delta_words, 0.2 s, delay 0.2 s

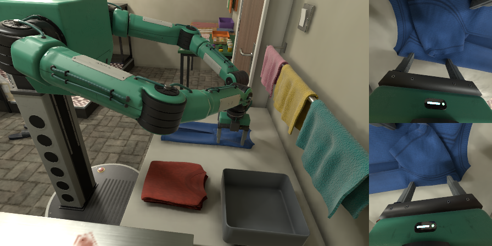R 201 546 705, -1 100 0, 99 1 -11, 85. L 219 543 829, 0 100 0, -99 0 10, 85. Base. Camera 571, 1 55 84, 100 -3 0

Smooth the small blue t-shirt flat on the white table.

R down 8 away 1 tipaway 0 L down 8 near 1 tipaway 0 B500500500
